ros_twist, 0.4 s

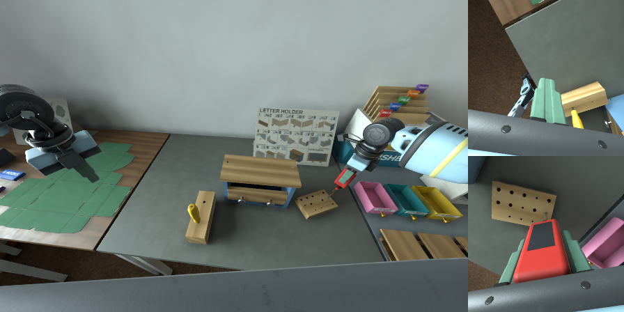R 469 -448 951, 1 1 -100, 65 -76 0, 42. L 414 376 1076, -1 0 -100, 69 -72 -1, 0. Base. Head -3 45. Camera 124 -4 1423, 71 -4 -70, -5 -100 0

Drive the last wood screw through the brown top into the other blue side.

right_twist: {linear: {x: -0.001, y: 0.000, z: 0.081}, angular: {x: 0.00, y: 0.00, z: 0.00}}
right_gripper: {position: 0.032}
left_twist: {linear: {x: 0.000, y: 0.000, z: 0.000}, angular: {x: 0.00, y: 0.00, z: 0.00}}
left_gripper: {position: 0.000}
cmd_vel: {linear: {x: 0.000, y: 0.000}, angular: {z: 0.000}}
head: {pan: 0.00, tilt: 0.00}
